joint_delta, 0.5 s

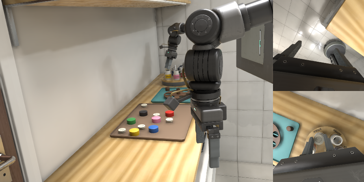R joints 108 77 -123 36 -71 31 39, 400 -809 134, 33 9 -94, 25 -97 0, 34. L joints 130 59 -142 93 -73 19 117, 479 540 182, 0 0 -100, 0 -100 0, 110. Torso joints 766. Base. Camera 629 1113 504, 1 -96 -27, -99 2 -10

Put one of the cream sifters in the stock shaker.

R478503508509520504513467 B500500500
